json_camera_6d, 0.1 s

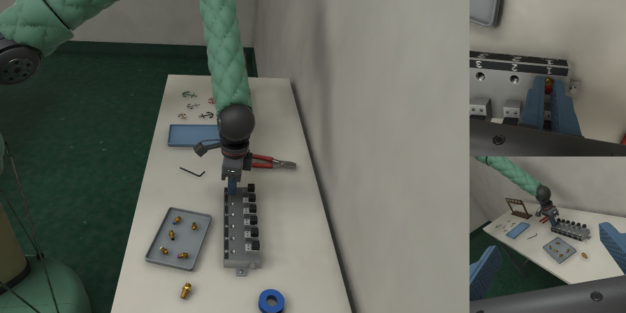R -371 87 402, 63 -29 72, 73 51 -44, 110. L -7 83 1044, -5 78 62, 11 -62 78, 9. Camera 1563, 5 -78 -62
{"right": {"position": [-0.371, 0.087, 0.402], "rotation": [0.239, -0.809, -0.537, 0.735, 0.512, -0.445], "gripper": 0.110}, "left": {"position": [-0.007, 0.083, 1.044], "rotation": [-0.993, -0.105, 0.058, 0.111, -0.615, 0.781], "gripper": 0.009}}

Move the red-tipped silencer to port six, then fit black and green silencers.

{"right": {"position": [-0.371, 0.087, 0.402], "rotation": [0.237, -0.809, -0.537, 0.735, 0.511, -0.445], "gripper": 0.110}, "left": {"position": [-0.007, 0.083, 1.044], "rotation": [-0.934, 0.185, -0.305, -0.353, -0.597, 0.721], "gripper": 0.000}}
